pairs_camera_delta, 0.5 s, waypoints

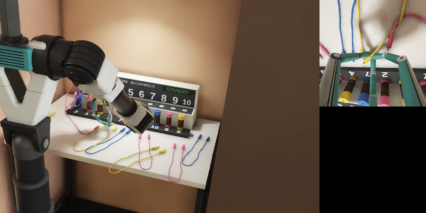R -257 86 1716, 15 83 54, -61 -35 71, 4, tips 0 -15 197, 2 3 196, -5 4 198. Base. Camera 864, 8 -90 -43

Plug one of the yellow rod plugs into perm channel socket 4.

position x=+1 y=-23 z=-14 rotation rx=+8.1 ry=+10.2 rz=+6.1 grip=+10 thumb thumb_x=+0 thumb_y=+18 thumb_z=-6 index index_x=-18 index_y=-12 index_z=-9 middle middle_x=+22 middle_y=-14 middle_z=-11 | base forward=+0 left=-1 turn_left=+0.0
